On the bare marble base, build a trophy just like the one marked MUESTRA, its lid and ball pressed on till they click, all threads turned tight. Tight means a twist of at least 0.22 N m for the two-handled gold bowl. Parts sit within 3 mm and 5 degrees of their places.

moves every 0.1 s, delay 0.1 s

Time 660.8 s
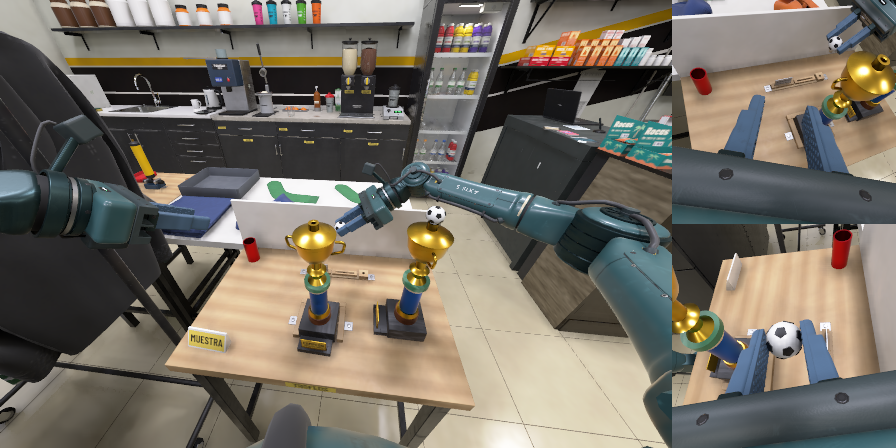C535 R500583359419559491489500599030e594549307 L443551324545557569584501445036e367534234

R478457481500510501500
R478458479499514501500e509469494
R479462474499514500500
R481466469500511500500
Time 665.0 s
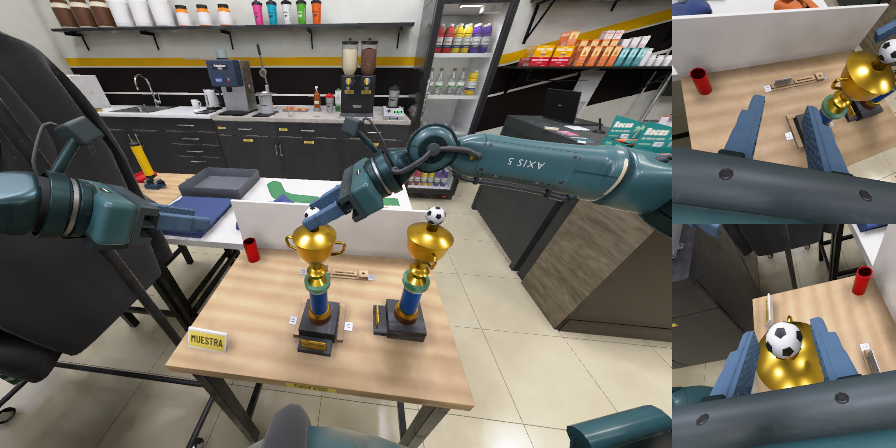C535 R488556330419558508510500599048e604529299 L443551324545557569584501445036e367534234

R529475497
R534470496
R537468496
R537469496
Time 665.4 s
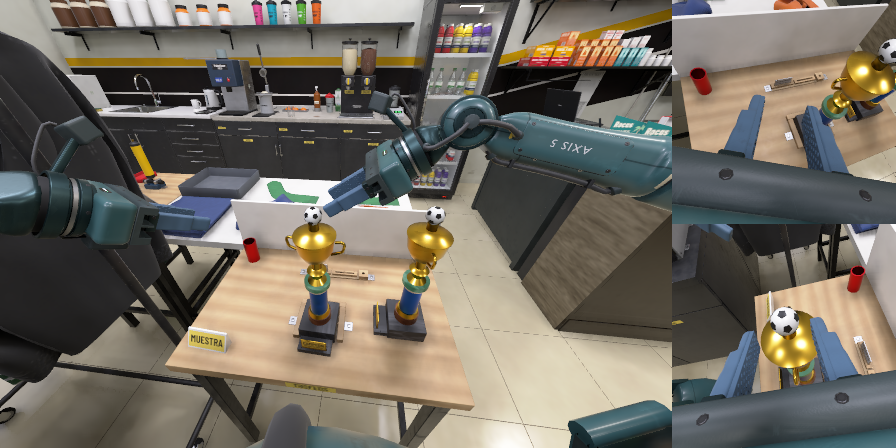C535 R499546329419558509511500599048e610528293 L443551324545557569584501445036e367534234

R529476497
R520483498
R509492499
hold
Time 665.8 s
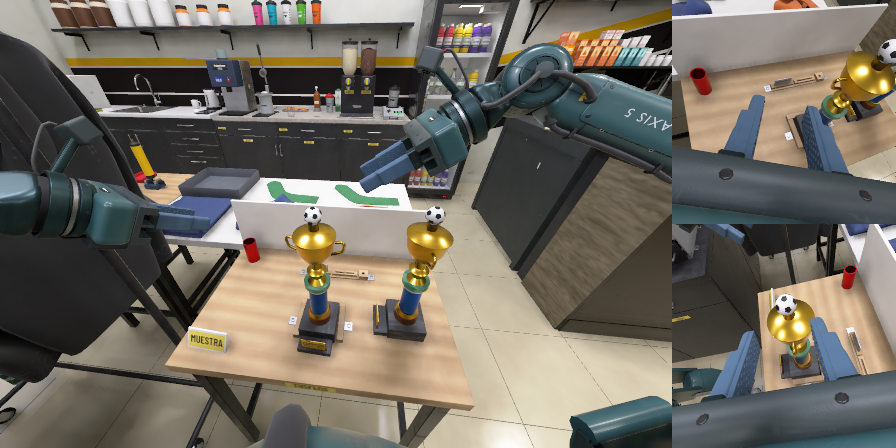C535 R511536328419558509511500599048e616529286 L443551324545557569584501445036e367534234

hold
hold
hold
hold
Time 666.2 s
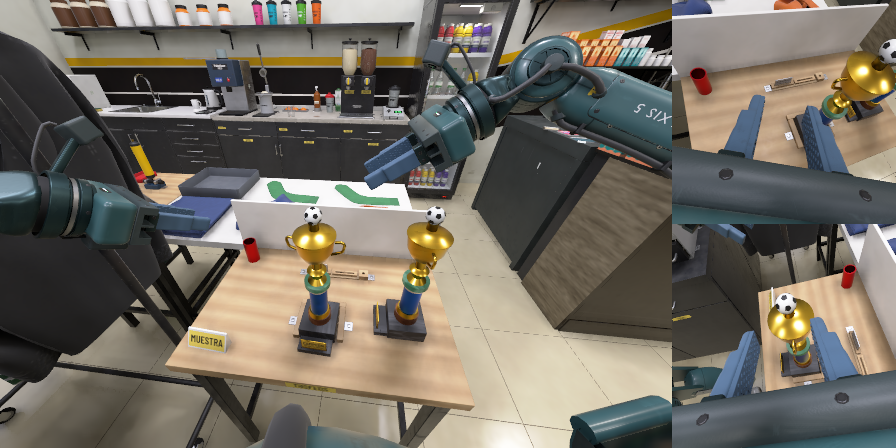C535 R512535328419558508510500599048e617529285 L443551324545557569584501445036e367534234

hold
hold
hold
hold
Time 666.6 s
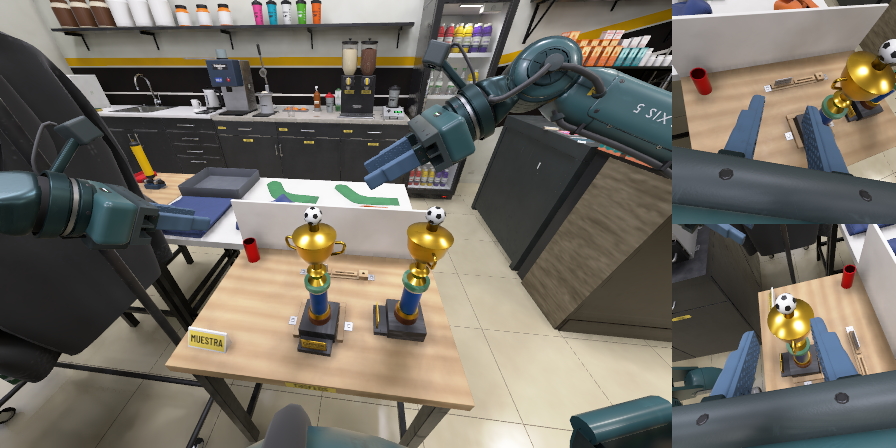C535 R512535328419558508510500599048e617528285 L443551324545557569584501445036e367534234

done
